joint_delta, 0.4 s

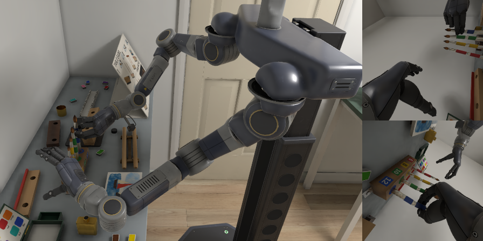R joints 58 74 -126 95 -71 -27 61, 585 -168 135, 97 -11 -22, 11 99 -3, 8, tips 13 35 124, 23 59 124, 8 58 125, -11 43 56, -22 41 51. L joints -40 39 81 76 62 -79 -135, 631 103 179, 88 -32 -34, -3 69 -72, 96, tips 15 12 123, 21 -106 124, 4 -106 125, -13 -107 122, -28 -104 102. Torso joints 606. Base. Camera 410 777 788, -17 -82 -54, -98 16 7

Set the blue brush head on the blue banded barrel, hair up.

R501503497509520499482492t500502499i500499500m499498499r501500500l500500500 L499500500501500500501500i500500500m500500500 B500500500
